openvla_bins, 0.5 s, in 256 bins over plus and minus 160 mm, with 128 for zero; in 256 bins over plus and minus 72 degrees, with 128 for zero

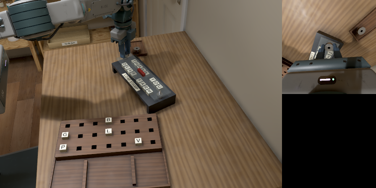R -65 -170 1084, 2 74 68, 52 -59 62, 27. Camera 697, -2 -73 -68

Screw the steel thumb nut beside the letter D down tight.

128 129 128 131 206 200 42
